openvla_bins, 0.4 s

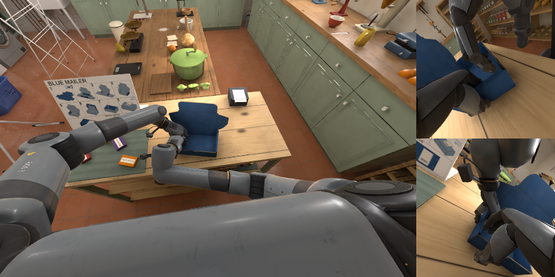R -156 57 693, 2 48 88, 10 -88 47, 52, tips 17 12 124, 27 81 125, 6 82 125, -16 81 121. L -167 10 800, -2 52 86, -100 -6 2, 3, tips 17 -44 122, 25 -63 124, 6 -64 123, -14 -66 120. Head -8 59. Camera 1492, 0 -52 -86

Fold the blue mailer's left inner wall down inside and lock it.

127 131 136 128 128 128 139 128 128 128 128 128 128 128 128 128 128 128 128 128 128 128 128 128 128 0 126 141 138 129 121 133 128 124 130 128 127 128 128 128
